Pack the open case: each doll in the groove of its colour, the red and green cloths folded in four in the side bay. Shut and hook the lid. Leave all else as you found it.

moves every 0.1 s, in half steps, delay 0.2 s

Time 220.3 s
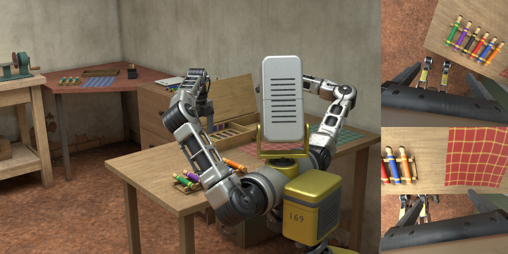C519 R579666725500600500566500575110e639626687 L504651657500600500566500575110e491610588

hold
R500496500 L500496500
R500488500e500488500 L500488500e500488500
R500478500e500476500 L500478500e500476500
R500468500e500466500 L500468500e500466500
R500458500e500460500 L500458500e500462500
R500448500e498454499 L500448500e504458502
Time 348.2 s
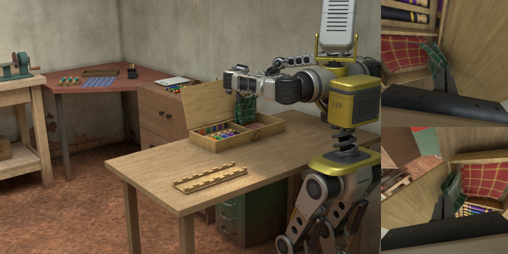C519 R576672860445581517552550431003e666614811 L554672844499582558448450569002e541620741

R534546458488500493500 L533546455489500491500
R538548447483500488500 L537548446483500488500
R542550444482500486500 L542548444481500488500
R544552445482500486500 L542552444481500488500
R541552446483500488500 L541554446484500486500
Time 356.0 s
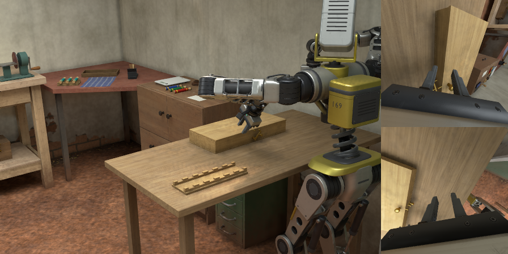C519 R636653801500600500594500467032e708591802 L552686778468578554464437569035e515618707

L549492523460556491500
L549494523458556497500
L548498521458556501500
L544502519460556507500
L542504518461556509500
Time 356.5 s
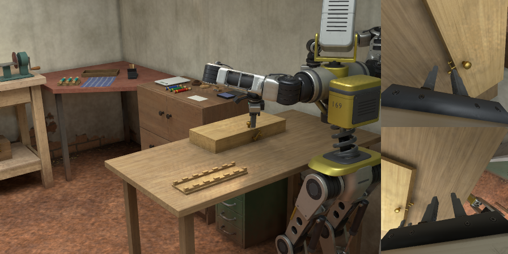C519 R636653801500600500594500467032e708591802 L567683784499597526509475596032e520608717

L541508520461556514500
L539512521463554519500
L534514522466554522500
L530516522470554524500
L517524527476544520500
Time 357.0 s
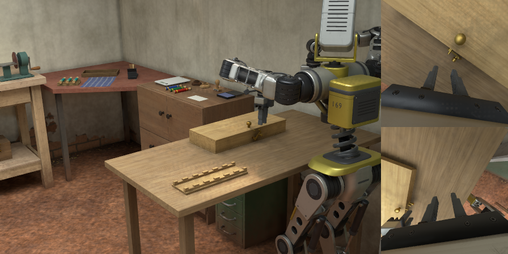C519 R636653801500600500594500467032e708591802 L577684789493600493553509584032e538609738

L505528528483532514500
L497522523492518509500
L497512512498506504500
L496506505
L497502501
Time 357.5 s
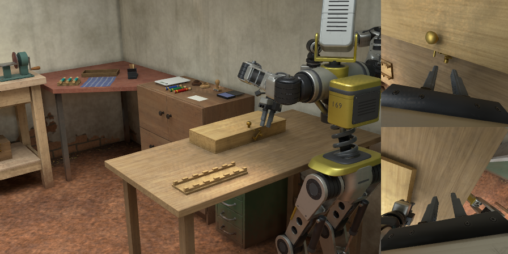C519 R636653801500600500594500467032e708591802 L581691796472594479575535556032e558615751

hold
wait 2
L496514498
L493526495500500500497
L492534494
L491536496500500500497
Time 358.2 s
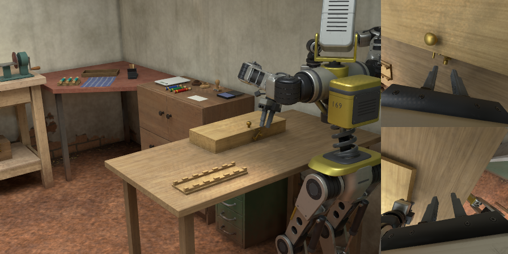C519 R637653801500600500594500467032e708591802 L580692796472594480575534556032e558616751

L491534496
L493528495
L497516497
hold
hold
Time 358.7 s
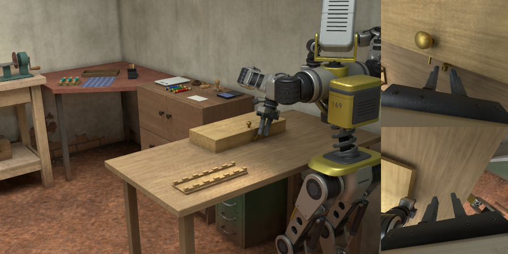C519 R636653801500600500594500467032e708591802 L578701795472594479575534556027e558621750

L500500500500500500497
hold
hold
L500500500500500500497
hold
L500500500500500500497
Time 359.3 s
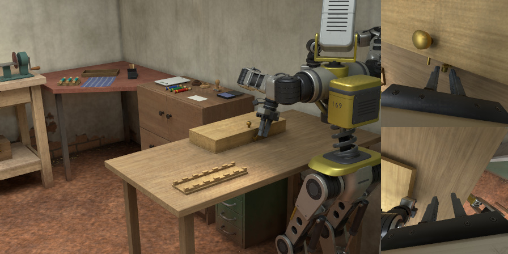C519 R636653801500600500594500467032e708591802 L578702795472594480575534556024e558621750

hold
L500500500500500500497
hold
L502500501500500500497
hold
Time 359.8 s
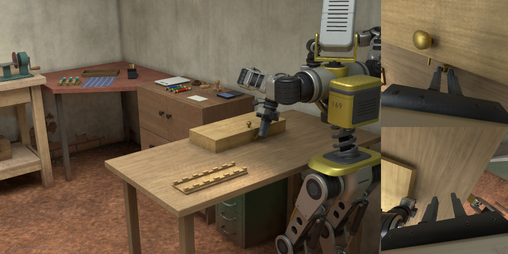C519 R636653801500600500594500467032e708591802 L578702795472594479575534556016e558621750

L504500502501500498497
hold
hold
hold
hold
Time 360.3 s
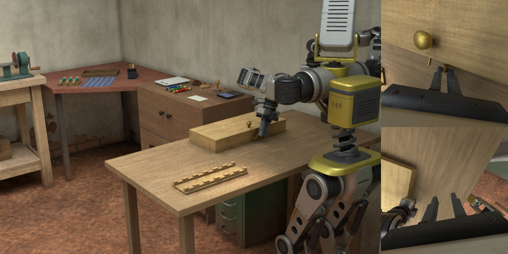C519 R636653801500600500594500467032e708591802 L578702794473594479575534556014e557621750

L502498501505500493500
L502498501510500487500
L500494500515500480500e456480481
L498492499518500475500
L498492499521500472500
L496492498521500472500
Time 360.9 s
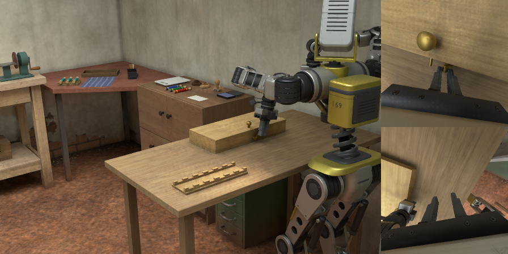C519 R636653801500600500594500467032e708590802 L578701794481597486578524558014e551619747

L496492498521500472500
L495492496520500474500
L495492496520500474500
L495494496521500472500
L493494495519500471500
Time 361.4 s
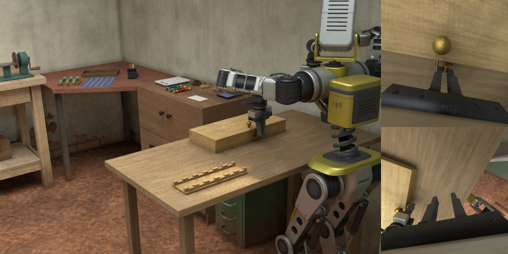C519 R636653801500600500594500467032e708590802 L577699794510599508580487559014e534618735

L493494495518500473500
L493496495520500474500
L493496495520500474500
L493498495520500474500
L493498495518500475500
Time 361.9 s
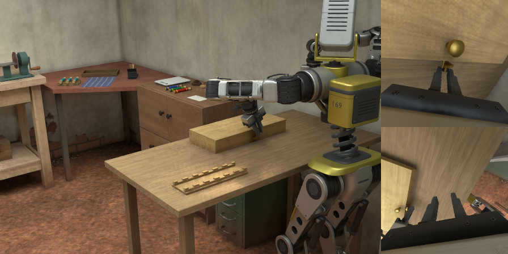C519 R637653801500600500594500467032e708590802 L575697793536589527572455553014e522624720

L493498495513500480500
L495500496510498487500
hold
L496500498500500500500
hold
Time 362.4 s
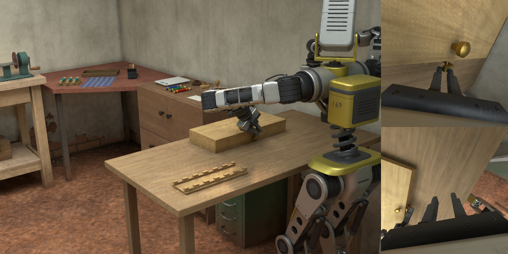C519 R637653801500600500594500467032e708590802 L574697792552576539561435546014e518632708

hold
L496500498499500502513
hold
hold
hold
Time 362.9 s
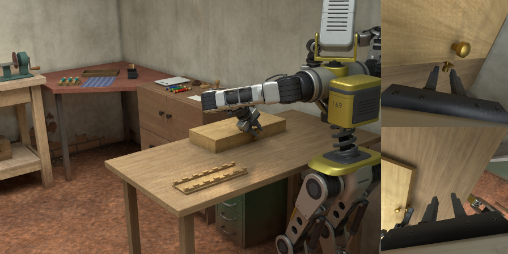C519 R637653801500600500594500467032e708590802 L574697792552576539561435545027e518632708

L502500496
L512490481
L523480467498500504510
L526470461493498516500
L521464461486498527518
L517462466484496532500e507436534
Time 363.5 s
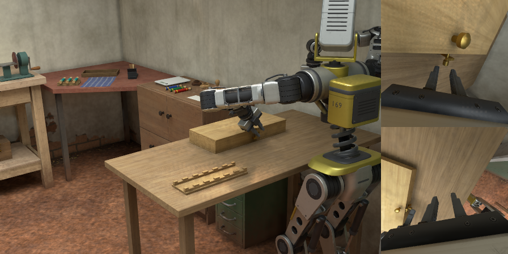C519 R636653801500600500594500467032e708590802 L576694788551577538562437546029e516630706

L514464469485496535510
L513464471484498537500
L512462468484496537510
L512462468485496535500
L511462470485496535507
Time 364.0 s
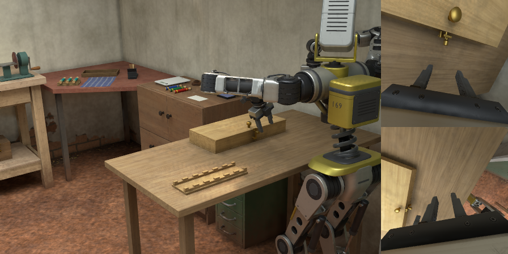C519 R637653801500600500594500467032e708591802 L581686779527592530575461554057e519614714

L510466472486498531500
L508470477489498526500
L506480485491498516500
L505490493494500508500
hold
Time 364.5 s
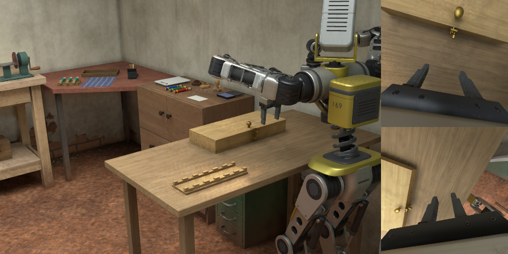C519 R637653801500600500594500467032e708591802 L583676771496598517580493559074e528601726

L501500498
hold
hold
hold
hold
